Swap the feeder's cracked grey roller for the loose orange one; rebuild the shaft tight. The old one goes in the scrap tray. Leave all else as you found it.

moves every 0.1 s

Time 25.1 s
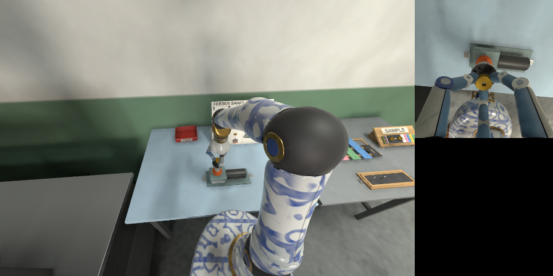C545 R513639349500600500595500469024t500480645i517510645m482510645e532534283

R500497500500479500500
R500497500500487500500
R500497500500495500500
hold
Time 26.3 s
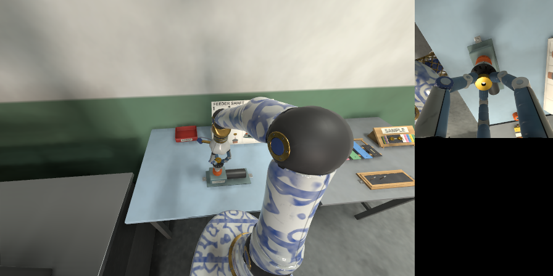C545 R513639349500600500567500574025t500480645i517510646m482510645e533534283

R500497500500444500500
R500497500500445500500
R500497500500445500500
R500497500500445500500i474482481m528485481
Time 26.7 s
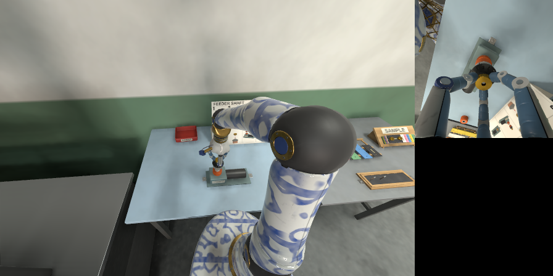C545 R513638349500600500483500599025t500479645i517510646m482510645e534534283

R500497500500445500500
R500497500500445500500
R500497500500445500500
R500497500500445500500
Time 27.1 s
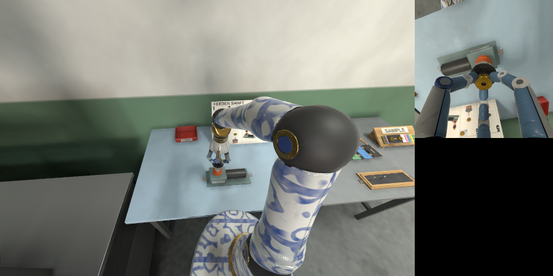C545 R513638349500600500418501557025t500479645i518509646m482510645e536534284

R500497500500445501500
R500497500500445501500
R500497500501445500500
R500497500501445500500
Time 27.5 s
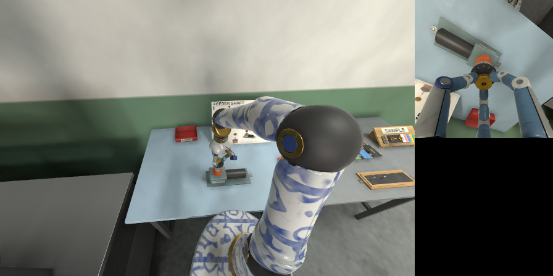C545 R513638349500600500400500492025t500480645i518509646m483510645e537534284

R500497500501445500500
R500497500500445500500
R500497500501445500500e508501501
R500497500501444500500
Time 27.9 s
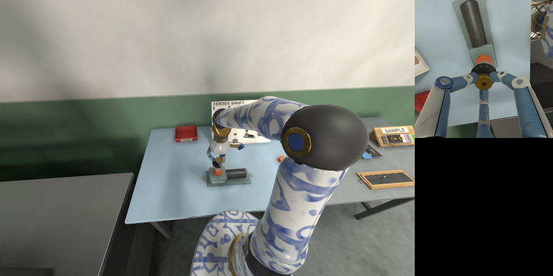C545 R513638349500600500444500417025t500480645i518509646m483510645e540534285

R500497500501444500500
R500497500500445500500
R500497500500447500500
R500497500500457500500
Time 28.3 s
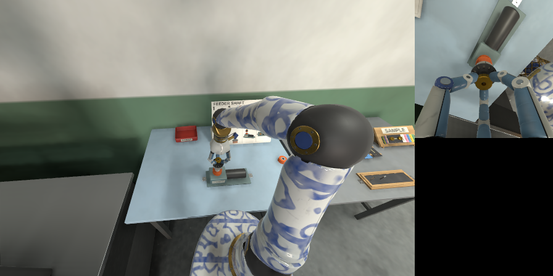C545 R513638349500600500518500402025t500480645i518509646m483510645e542535286

R500497500500467500500i473483480m527483481e516503505
R500498499500473500500e534509512
R500497499500475501500e547515518
R500497500500483501500e538514514
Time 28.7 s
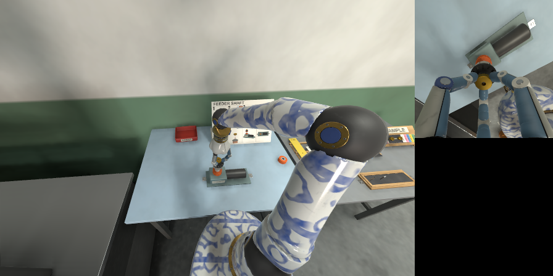C545 R513638349500600500554499416025t500479645i518510646m482509645e554539290

R500497500500492501500
hold
R500497500500500500500
Rt500520490i476484483m525486483
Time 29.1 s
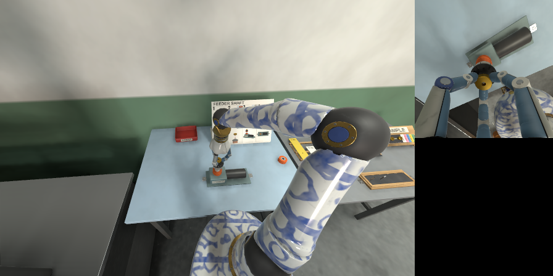C545 R513638349500600500557500418025t500479645i517510646m482509645e559540292

Rt500509496i488492494m512493494e503501500
R500497500500501500500t500499500i500500501m500500501
Ri501500500m499500500e506502502
R499498500500502500500t500499500i501501500m499501500e507503503
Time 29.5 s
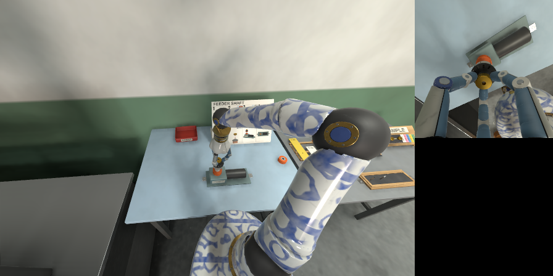C545 R513638349500600500556500417029t500477646i519511647m480510647e560541293

R500499500500503500500t500498500i501500499m499501499e507504503
R500500500500504500500t500496500i502501499m497501499e506503502
R500499499500519500500t500495500i505503499m495503499e501501500
R500500499500539500500i505503500m495503500
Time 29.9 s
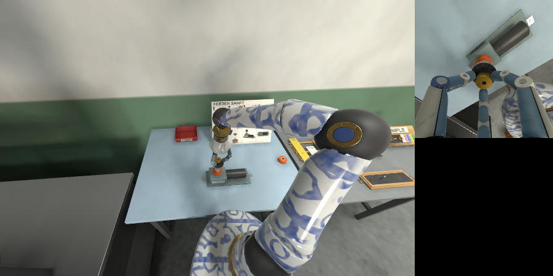C545 R513638349500600500539500408037t500473646i522513646m477512645e562542294

R500500500499551500500t500497501m497503501
R499499500499554500500
R500499500500555500500
R500500500500555500500
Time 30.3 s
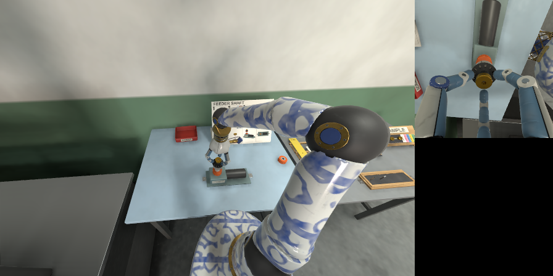C545 R513638349500600500462500407042t500471647i525514646m475515646e554538290

R500500500500555500500
R500499501499555500500
R500499500499555500500
R500500500500555500500
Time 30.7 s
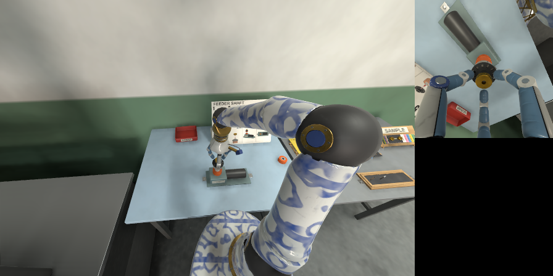C545 R513638349500600500407500463042t500471647i525514646m475515647e547536287

R500500500500554500500
R500499500499554500500
R500499500499555500500
R500500500500555500500
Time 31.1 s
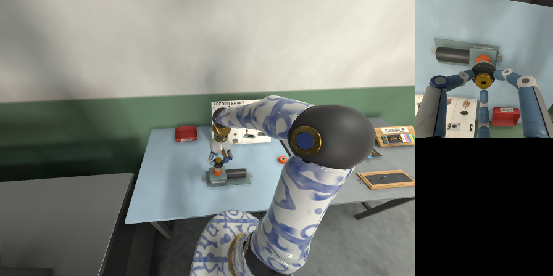C545 R513637349500600500408500540042t500471647i525514646m475515647e543535285

R500500500500555500500
R500500500499555500500
R501500500499555500500
R501500500500555500500
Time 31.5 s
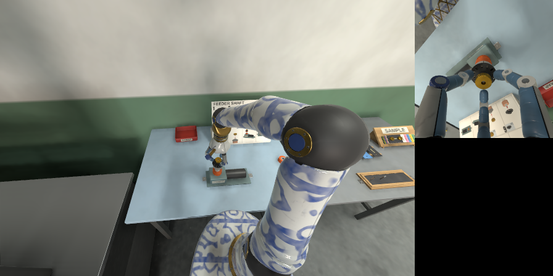C545 R513638349500600500455500589042t500471647i525514646m475515647e540534285

R500499499500555500500
R500499500500555500500
R500500500500555500500
R500500500500555500500
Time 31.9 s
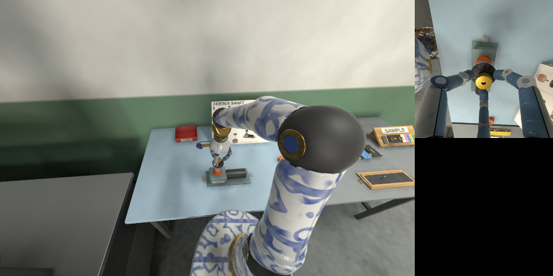C545 R513638349500600500542500591042t500471647i525514646m475515647e537534284

R500500500499554500500
R500500500500554500500
R500500500500555500500
R500499499500555500500
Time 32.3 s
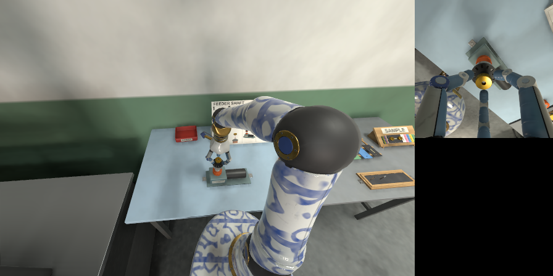C545 R513638349500600500594500534042t500471647i525514646m475515647e536534283

R500499500500555500500
R500500500500555500500
R500500500500555500500
R500500500500555500500e501500500
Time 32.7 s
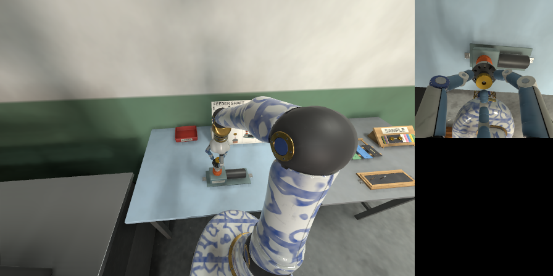C545 R513638349500600500590500456042t500471647i525514646m475515647e534534283

R500500500500555500500
R500500500500554500500
R500499500500539500500
R500499500500518500500
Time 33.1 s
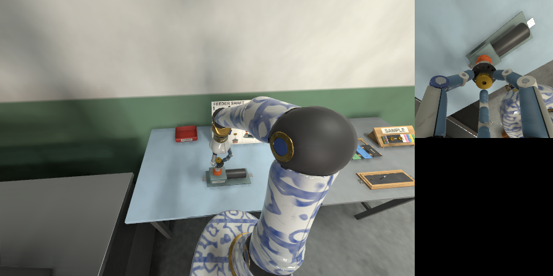C545 R513637349500600500546500411042t500471647i525514646m475515647e534534283

hold
hold
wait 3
R500501500
hold
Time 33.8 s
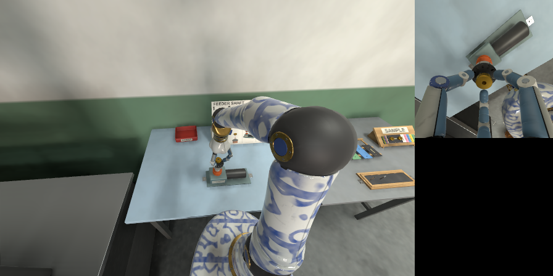C545 R513637349500600500545500411042t500471647i525514646m475515647e534534283

hold
hold
Rt500505500i497499501m503498500
R500500500500499500500t500510500i493496501m508495500
Rt500513500i490494500m510494500
